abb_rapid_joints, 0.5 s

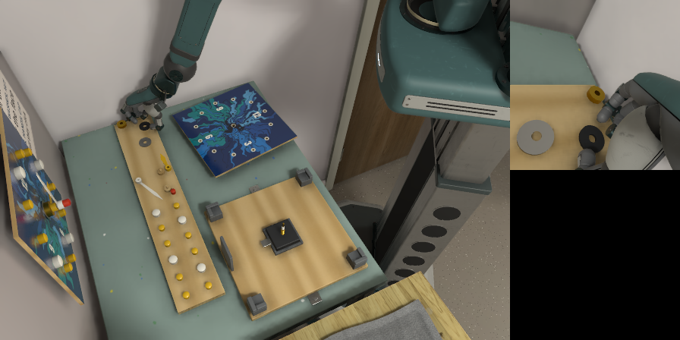R joints -2 80 77 -15 17, 695 51 10, 3 18 -98, 98 -19 0, 23, tips 16 20 106, 17 73 107, 6 43 74. Torso joints 868. Base. Camera 254 742 840, 12 -59 -80, -98 -19 -1
MoveAbsJ [-2.4,80.1,76.8,-15.1,16.9], vmax, fine, tool0;
g_MoveTo 23.4;
Set_thumb [16.4,20.1,106.2];
Set_index [16.6,73.5,107.4];
Set_middle [6.2,43.5,74.4];
Set_torso [868.3];
Set_base [0.0,0.0,0.0];

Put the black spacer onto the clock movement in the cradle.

MoveAbsJ [-2.3,80.6,76.3,-15.2,16.9], vmax, fine, tool0;
g_MoveTo 17.6;
Set_thumb [16.4,23.9,106.0];
Set_index [16.6,68.4,107.3];
Set_middle [6.2,43.5,74.5];
Set_base [-0.3,0.0,0.0];
